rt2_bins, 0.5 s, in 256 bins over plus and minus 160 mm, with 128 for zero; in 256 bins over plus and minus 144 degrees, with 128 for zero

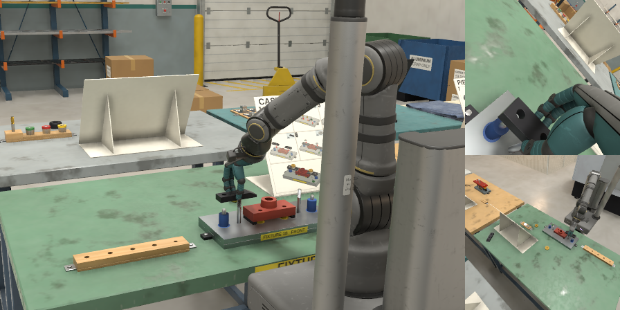R 415 97 103, -1 0 -100, 100 3 -1, 25, tips 14 20 104, 20 57 105, 5 57 105. Base. Camera -767 692 578, 86 -43 -28, -44 -90 2

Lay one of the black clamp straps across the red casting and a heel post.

0 128 129 124 128 128 128 223 128 128 128 128 128 128 128 128 128 128 128 128
